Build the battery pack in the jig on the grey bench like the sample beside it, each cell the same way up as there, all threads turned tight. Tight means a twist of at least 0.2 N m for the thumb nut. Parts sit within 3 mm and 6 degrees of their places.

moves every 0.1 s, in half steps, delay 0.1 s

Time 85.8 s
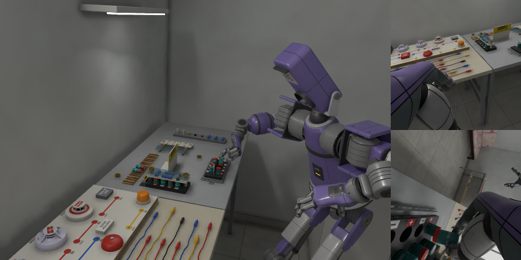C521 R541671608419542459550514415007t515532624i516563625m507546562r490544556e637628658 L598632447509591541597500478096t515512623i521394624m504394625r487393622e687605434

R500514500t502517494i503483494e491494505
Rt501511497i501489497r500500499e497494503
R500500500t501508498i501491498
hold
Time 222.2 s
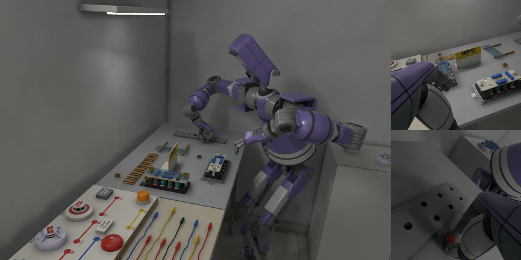C521 R523688707500600500600500506004t515532624i516557626m506544567r490542560e535611759 L564632550510591541597500476096t515512623i521394624m504394625r487393622e653606535

R485500471500476500500
R487500476500480500500
R494502484500486500500
R495500491500492500500
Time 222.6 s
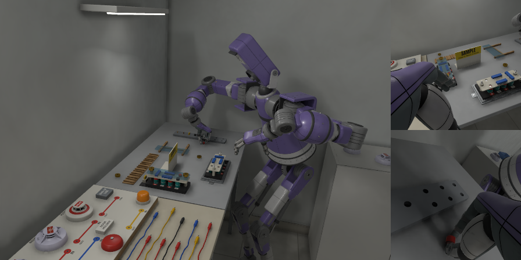C521 R520688702500600500597500523003t515532624i516557626m506544566r490542559e526611752 L564632550510591541597500476096t515512623i521394624m504394625r487393622e653605535

R497500497
hold
hold
Rt500503499i500497499
Rt500501500i500500501
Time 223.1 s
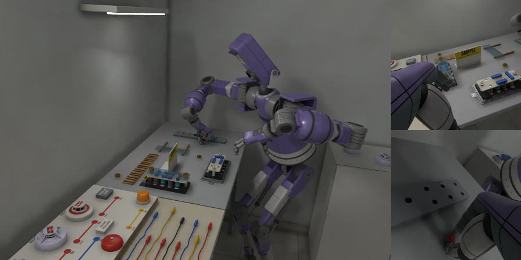C521 R520688701500600500597500525003t515532624i516557626m506544566r490542559e524611751 L564632550510591541597500476096t515512623i521394624m504394625r487393622e653605535

Rt500499500i500501500
Rt500498500i500501499
Rt500497500i500502499
Rt500497500i500503500
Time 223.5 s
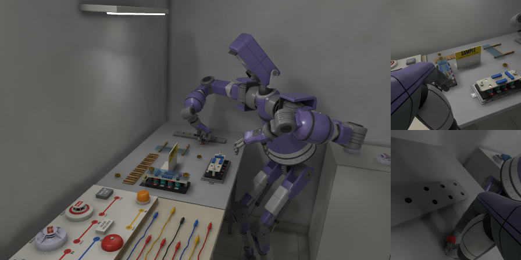C521 R520688701500600500597500525006t515530625i516558626m506544566r490542559e524611751 L564632550510591541597500476096t515512623i521394624m504394625r487393622e653605535

Rt500494500i499509500m500500502r500499503
Rt500497500i499507500m500500505r500499504
Rt500500499r500499505
Rt500502500m500500505r500499504
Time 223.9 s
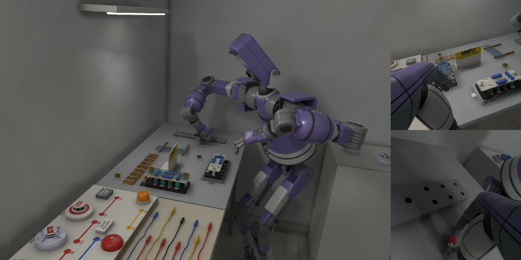C521 R520688701500600500597500525014t515525625i515566626m506544569r490541562e524611751 L564632550510591541597500476096t515512623i521394624m504394625r487393622e653605535

Ri500500499
hold
Rm500500502r500500501
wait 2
R500492500
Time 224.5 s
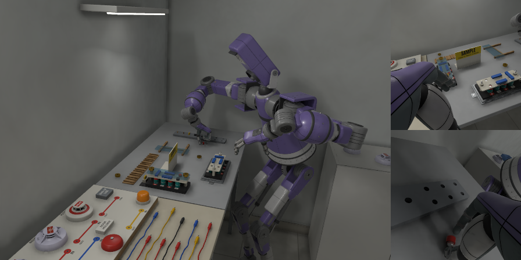C521 R520688701500600500597500525013t515527625i515567625m506543574r490540566e524611751 L564632550510591541597500476096t515512623i521394624m504394625r487393622e653605535

R500484500
R500480500
R500482500498502499500
R500484500490514498500
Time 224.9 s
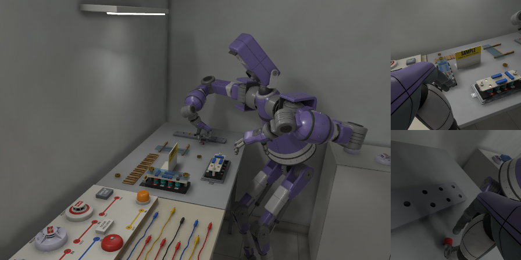C521 R520685701500600500597500525013t515527625i515567625m506543574r490540566e525611752 L564632550510591541597500476096t515512623i521394624m504394625r487393622e653605535

R501488503477530496500
R501494507466546498500
R504498511458556501500
R507500510454562505500
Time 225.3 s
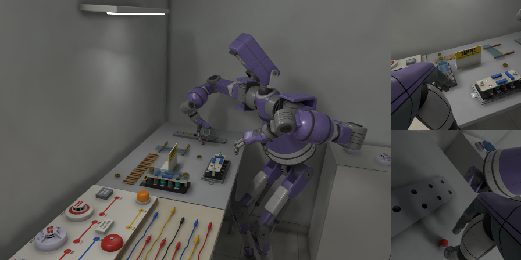C521 R520683701499598481600501500013t515527625i515567625m506543574r490540566e534610758 L564632550510591541597500476096t515512623i521394624m504394625r487393622e653605535

R507502510452566509500e630506548 Le500498500
R507502508455566517500e637514536
R509504504457566522500e647520525
R512506503459566528500
